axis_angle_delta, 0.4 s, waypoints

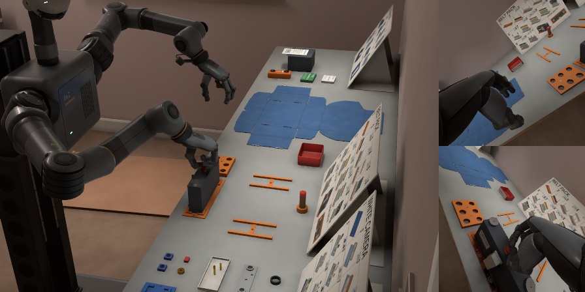R 513 -24 944, 2 1 -100, 88 47 2, 0, tips 17 39 106, 24 50 108, 6 44 74, -13 40 66. L 464 334 1011, 1 0 -100, -100 5 -1, 54, tips 17 -12 124, 27 -82 125, 6 -82 125, -13 -40 67. Base. Camera 929 -1412 1789, -23 85 -47, 97 24 -3

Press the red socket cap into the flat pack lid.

right position: 0.0 -0.2 -1.8; rotation: -0.53 0.84 -0.11 0.9; gripper: 0.0; thumb: 0.1 0.8 -0.3; index: -0.1 -0.8 -0.4; middle: 0.0 0.0 -0.4; ring: 0.0 0.0 -0.4
left position: 0.2 0.0 -0.1; rotation: 0.01 1.00 -0.05 0.1; gripper: 5.4; thumb: 0.0 0.1 0.0; index: 0.0 0.0 0.0; middle: 0.0 0.0 0.0; ring: 0.0 -0.1 -0.1
base: 0.0 0.0 0.0
